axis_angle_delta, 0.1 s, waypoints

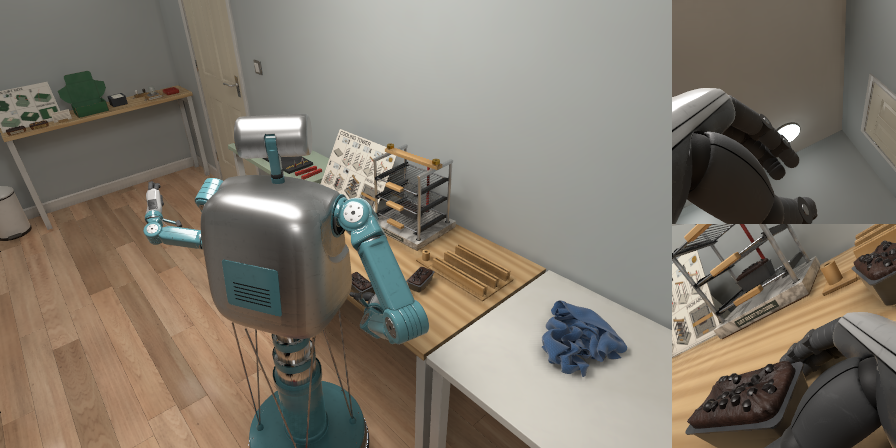R 241 -175 800, 53 81 -26, 84 -55 0, 85, tips 15 -3 125, 22 97 125, 4 97 126. L 298 724 1035, 81 56 -18, -11 -14 -98, 28, tips 15 -25 124, 21 -68 125, 4 -68 125. Base. Camera -957 -663 1871, 77 37 -52, 39 -92 -8

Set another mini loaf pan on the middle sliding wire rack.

right position: 0.0 0.0 0.0; rotation: 0.95 0.30 -0.01 0.5; gripper: 6.5; thumb: 0.0 1.0 0.0; index: 0.0 -1.2 0.0; middle: 0.0 -1.1 0.0
left position: 0.0 0.0 0.0; gripper: 2.9; thumb: 0.0 0.0 0.0; index: 0.0 -0.1 0.0
base: 0.0 0.0 0.0
